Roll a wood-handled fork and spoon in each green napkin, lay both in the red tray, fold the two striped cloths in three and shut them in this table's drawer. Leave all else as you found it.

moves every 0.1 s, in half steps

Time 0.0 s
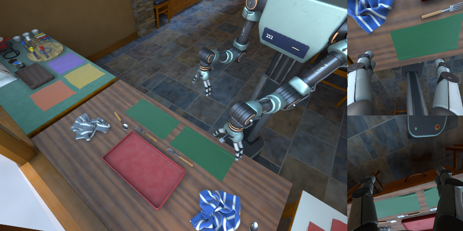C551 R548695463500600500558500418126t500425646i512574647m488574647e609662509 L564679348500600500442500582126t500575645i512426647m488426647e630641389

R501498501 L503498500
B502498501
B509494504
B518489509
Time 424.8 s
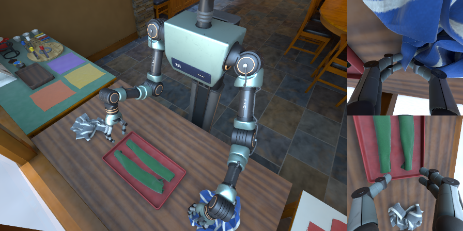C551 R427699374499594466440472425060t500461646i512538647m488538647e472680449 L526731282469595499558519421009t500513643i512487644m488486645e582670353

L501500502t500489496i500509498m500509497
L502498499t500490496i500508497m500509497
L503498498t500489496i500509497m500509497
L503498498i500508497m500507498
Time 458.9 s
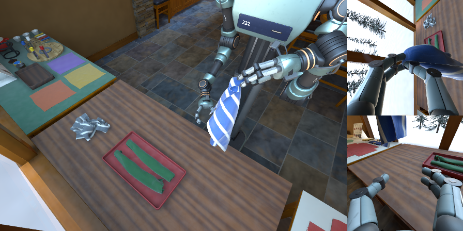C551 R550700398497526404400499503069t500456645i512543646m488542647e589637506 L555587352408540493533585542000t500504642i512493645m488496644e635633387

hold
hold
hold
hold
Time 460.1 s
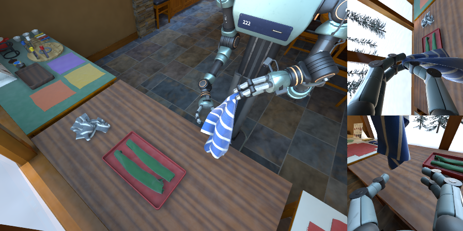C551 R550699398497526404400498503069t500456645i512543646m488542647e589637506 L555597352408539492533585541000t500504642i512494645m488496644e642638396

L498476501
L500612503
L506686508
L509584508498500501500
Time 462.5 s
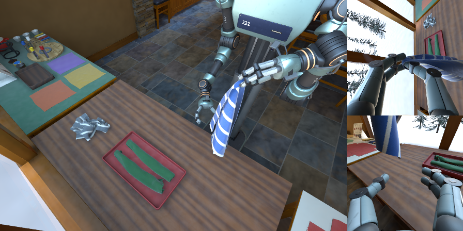C551 R550700398497526404400499503069t500456645i512543646m488542647e589637506 L555587352408540493533585541000t500504642i512494645m488496644e635633387

hold
hold
hold
hold
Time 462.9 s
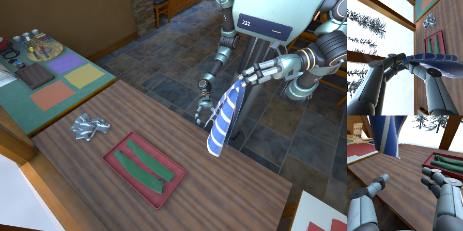C551 R550700398497526404400499503069t500456645i512543646m488542647e589637506 L555587352408540493533585541000t500504642i512494645m488496644e635633387

hold
hold
hold
hold
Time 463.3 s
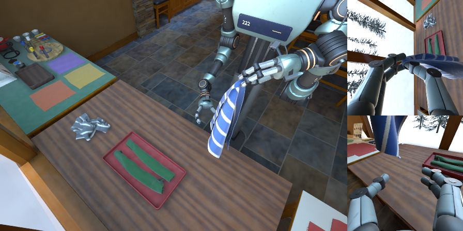C551 R550700398497526404400499503069t500456645i512543646m488542647e589637506 L555587352408540493533585541000t500504642i512494645m488496644e635633387

hold
hold
hold
hold
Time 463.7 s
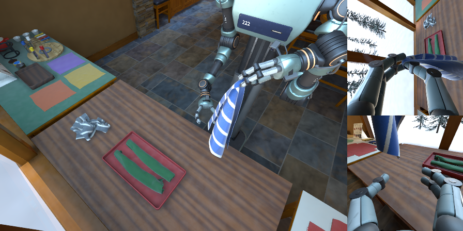C551 R550700398497526404400499503069t500456645i512543646m488542647e589637506 L555587352408540493533585541000t500504642i512494645m488496644e635633387

hold
hold
hold
hold
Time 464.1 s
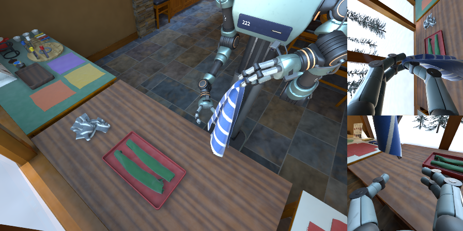C551 R550700398497526404400499503069t500456645i512543646m488542647e589637506 L555587352408540493533585541000t500504642i512494645m488496644e635633387

hold
hold
hold
hold
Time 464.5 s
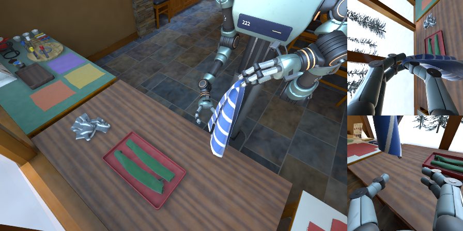C551 R550700398497526404400499503069t500456645i512543646m488542647e589637506 L555587352408540493533585541000t500504642i512494645m488496644e635633387

hold
hold
hold
hold
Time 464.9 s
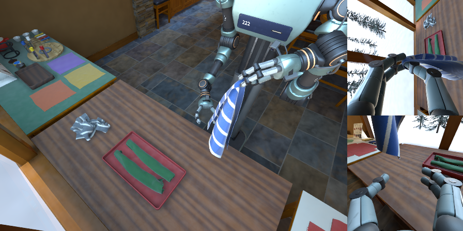C551 R550700398497526404400499503069t500456645i512543646m488542647e589637506 L555587352408540493533585541000t500504642i512494645m488496644e635633387

hold
hold
hold
hold
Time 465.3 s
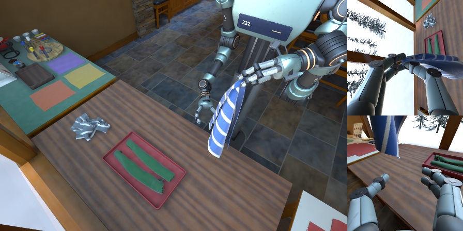C551 R550700398497526404400499503069t500456645i512543646m488542647e589637506 L555587352408540493533585541000t500504642i512494645m488496644e635633387

hold
hold
hold
hold
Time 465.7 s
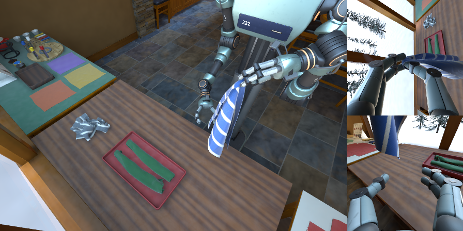C551 R550700398497526404400499503069t500456645i512543646m488542647e589637506 L555587352408540493533585541000t500504642i512494645m488496644e635633387

hold
hold
hold
hold
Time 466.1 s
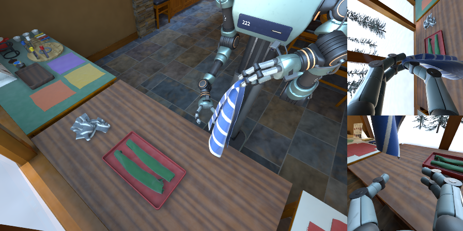C551 R550700398497526404400499503069t500456645i512543646m488542647e589637506 L555587352408540493533585541000t500504642i512494645m488496644e635633387

hold
hold
hold
hold
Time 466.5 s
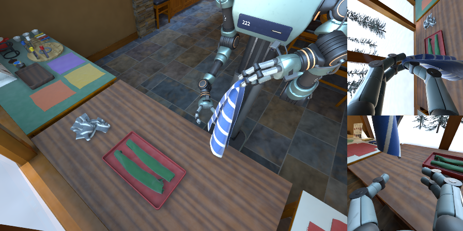C551 R550700398497526404400499503069t500456645i512543646m488542647e589637506 L555587352408540493533585541000t500504642i512494645m488496644e635633387

hold
hold
hold
R491490507500494500500 L502498506487508503500
R480480516500490500500t500501500i500499500m500499500 L503498508475516504500
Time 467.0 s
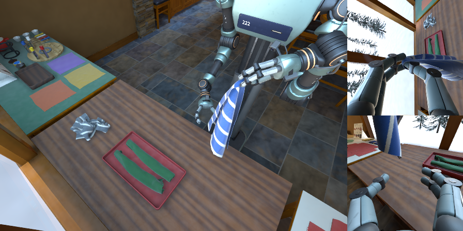C551 R549699398498527404400499501069t500456645i512543646m488542647e589637507 L555587352408539493533586538000t500504642i512494645m488496644e635633387

R472476519500488500500 L505500509468520505500
R474478518499488498500 L505498509467520506500
R474478515500486500500t500504500i500497500m500497500 L506498511467520506500
R474478515500486500500t500501500i500499500m500499500 L506498511468520505500
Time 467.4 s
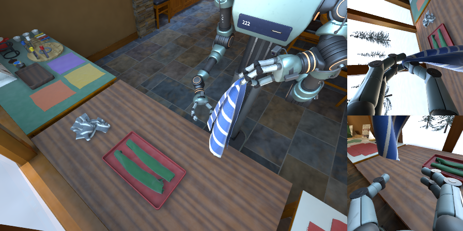C551 R544695401507527404400499492067t500457645i512542646m488541647e582638511 L556587354406534498534593512000t500504642i512494644m488496644e641634385

R474478513498488501500t500504500i500497500m500497500 L504500512468520505500
R476480511497488500500t500501500i500499500m500499500 L504500512467520506500i500512495
R477478510499488498500 L504498512467520506500
R477480510500488500500t500501500 L504498512468520505500
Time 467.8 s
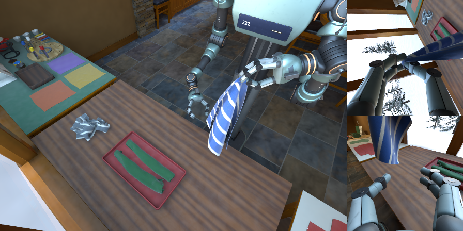C551 R539691404516526405401499483063t500460645i512540646m488540647e574639515 L556587356405531504530594486000t500504642i512495644m488496644e646634384

R481482508500488500500t500499500i500499500 L504498515468520505500t500486493
R482482506500486500500t500501500 L504498515468520505500
R485482504500486500500m500499500 L504498515468520505500
R487484503500488500500 L506498513468520505500i500512494m500511495
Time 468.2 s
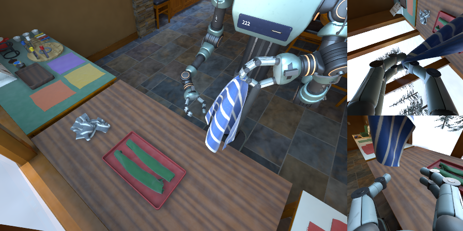C551 R535687405525526407403499474062t500460645i512540647m488540647e566639516 L557587359405530510523589461000t500504643i512495645m488495644e648634383

R487484500500488500500t500504500i500497500m500497500 L506498513465520504500t500486492
R492486499499488498500t500501500i500499500m500499500 L504498515468518505500
R492486496497488500500i500499500 L504498515468520505500
R493488495498488501500 L504498515468520505500i500512495
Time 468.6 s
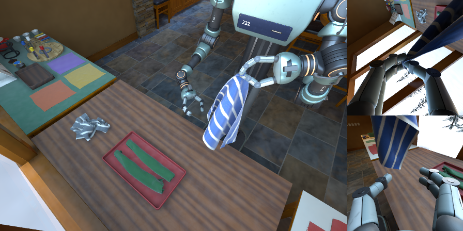C551 R533685404533525409406500466059t500462646i512538647m488538647e561640515 L557587361406530517514578438000t500503643i512496644m488495644e649633382

R494486492500490500500t500499500 L504498518467520506500
R494486492500490500500 L504498518467520506500
R494488492500490500500 L503498520468520505500
R494488492500490500500 L503498520468520505500
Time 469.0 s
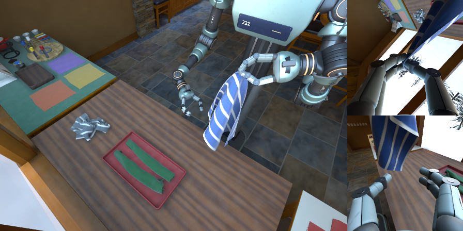C551 R532682402540525412409499459060t500461645i512538647m488538647e556640512 L558587365408531523501561421000t500504643i512497644m488495645e648633382

R493488491500490500500 L503498520468520505500
R491488492498488501500 L503498520467520503500m500512495
R493490491498488501500 L502496522467520503500
R493490491500490500500 L500496523467520506500
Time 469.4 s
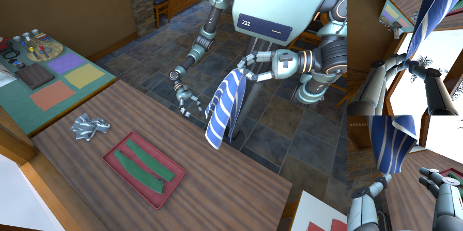C551 R530680400546525415412499452060t500461645i512538647m488538647e552641508 L558587369410534528487541410000t500504643i512498644m488495645e644633382

R491488489500490500500 L501498524467520506500t500485492m500512494
R491490489500490500500 L503498526468520505500
R491490489498490501500 L503496526468520505500
R490490487500490500500 L501496524468520505500i500511495
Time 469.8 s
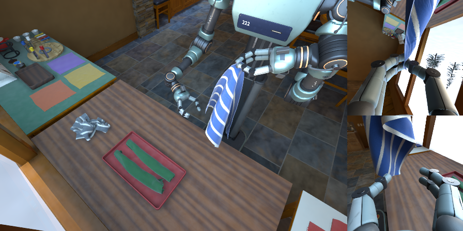C551 R528678398552525419416499446060t500461645i512538647m488538647e548641503 L558587374413538533473519406000t500503643i512498644m488495645e638633385

R490492487500490500500 L501498524468520505500m500513494
R491492489500490500500 L501498524470518504500
R495494494 L502498516480512503500
hold
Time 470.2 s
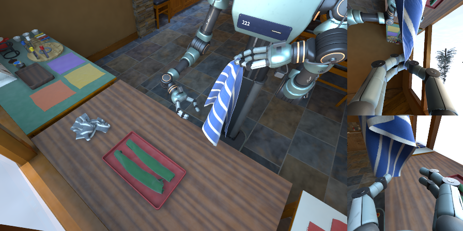C551 R526677395557525422420499441060t500461645i512538647m488538647e544640498 L558587378416542535461499408000t500503643i512498644m488495645e631632388

hold
hold
R503498500
hold
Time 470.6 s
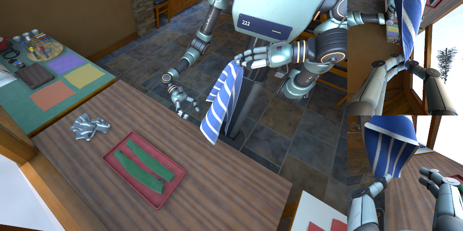C551 R526677396557525422420499441060t500461645i512538647m488538647e544640498 L558587378416542535461499408000t500503643i512498644m488495645e631632388

R502500499
R502502499 L503498500
hold
hold
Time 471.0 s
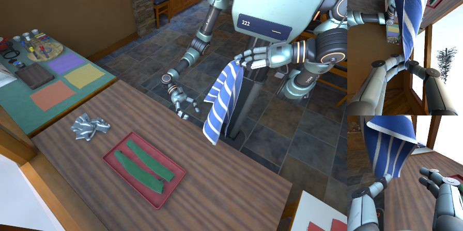C551 R526678395557525422420499441060t500461645i512538647m488538647e544640498 L558587378416542535461499408000t500503643i512498644m488495645e631632387

hold
hold
hold
hold
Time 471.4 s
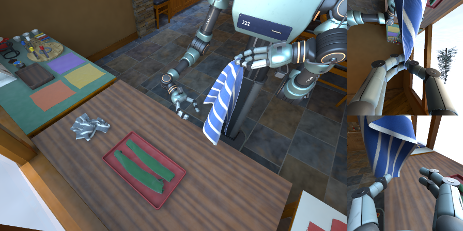C551 R526678395557525422420499441060t500461645i512538647m488538647e544640498 L558587378416542535461499408000t500503643i512498644m488495645e631632387

hold
hold
hold
hold
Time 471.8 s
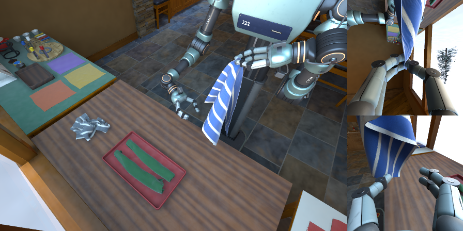C551 R526678395557525422420499441060t500461645i512538647m488538647e544640498 L558587378416542535461499408000t500503643i512498644m488495645e631632387

hold
hold
hold
hold
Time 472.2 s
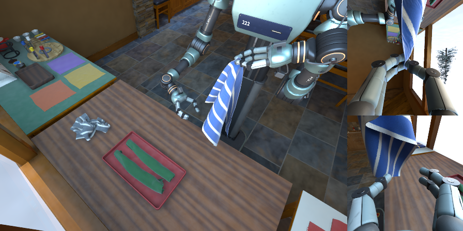C551 R526678395557525422420499441060t500461645i512538647m488538647e544640498 L558587378416542535461499408000t500503643i512498644m488495645e631632387

hold
hold
hold
hold
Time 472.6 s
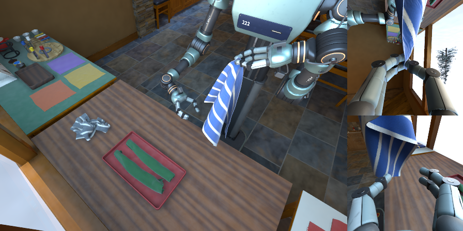C551 R526678395557525422420499441060t500461645i512538647m488538647e544640498 L558587378416542535461499408000t500503643i512498644m488495645e631632387

hold
hold
hold
hold
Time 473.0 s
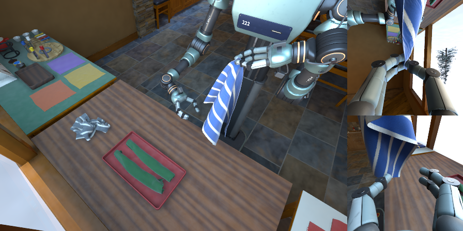C551 R526678395557525422420499441060t500461645i512538647m488538647e544640498 L558587378416542535461499408000t500503643i512498644m488495645e631632387

hold
hold
hold
hold
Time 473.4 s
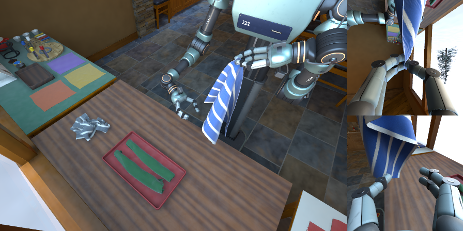C551 R526678395557525422420499441060t500461645i512538647m488538647e544640498 L558587378416542535461499408000t500503643i512498644m488495645e631632387

hold
hold
hold
hold
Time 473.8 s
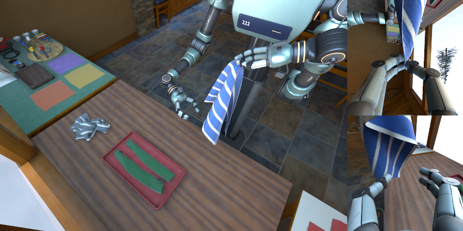C551 R526678395557525422420499441060t500461645i512538647m488538647e544640498 L558587378416542535461499408000t500503643i512498644m488495645e631632387

hold
hold
hold
hold
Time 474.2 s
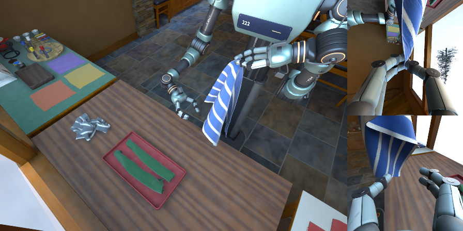C551 R526678395557525422420499441060t500461645i512538647m488538647e544640498 L558587378416542535461499408000t500503643i512498644m488495645e631632387

hold
hold
hold
hold
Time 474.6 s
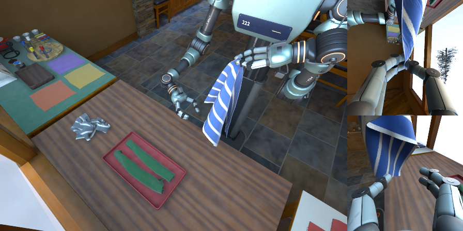C551 R526678395557525422420499441060t500461645i512538647m488538647e544640498 L558587378416542535461499408000t500503643i512498644m488495645e631632387

hold
hold
hold
hold
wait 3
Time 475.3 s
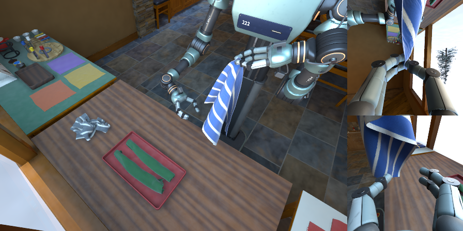C551 R526678395557525422420499441060t500461645i512538647m488538647e544640498 L558587378416542535461499408000t500503643i512498644m488495645e631632387

hold
hold
hold
hold
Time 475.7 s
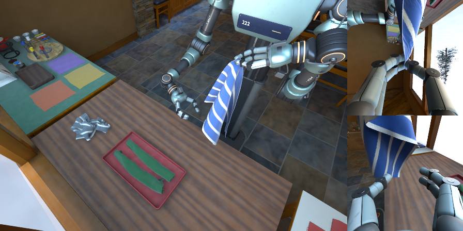C551 R526678395557525422420499441060t500461645i512538647m488538647e544640498 L558587378416542535461499408000t500503643i512498644m488495645e631632387

hold
hold
hold
R492472506495486497500t500501500i500499500m500499500
R483448511490472490500t500505500i500496500m500496500
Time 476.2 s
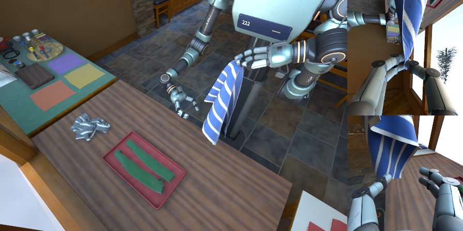C551 R525674396562522425423499436059t500462646i512538647m488538647e542640497 L558587378416542535461499408000t500503643i512498644m488495645e631632387

R482438509489466486500t500503500i500497500m500497500
R487442506489466483500t500506499i500495499m500495499
R494446502488466484500t500502500i500497500m500497500 L501498502
R498450501489468486500t500505500i500496500m500496500
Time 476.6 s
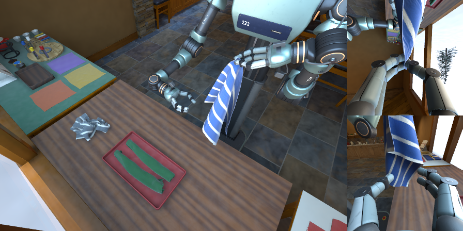C551 R523664397578510439438501421050t500467645i512534646m488534646e532636487 L558587378416542535461499408000t500503643i512498644m488495645e631632387

R506454498493470485500t500500501i500499500m500499500
R513456497500474484500t500504500i500497500m500497500
R523460494505476483500t500499500i500499500m500499500
R533464490506478485500t500501500
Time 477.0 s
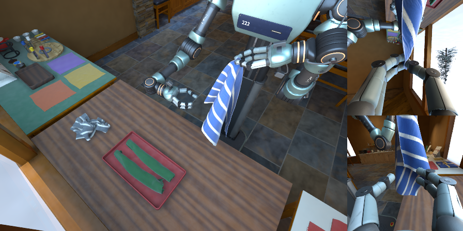C551 R526654396590499457457507410045t500469646i512531646m488531646e528633477 L558587378416542535461499408000t500503643i512498644m488495645e631632388

R543468487505478483500t500499500
R543472487504480486500
R531482491503486490500
R513492497
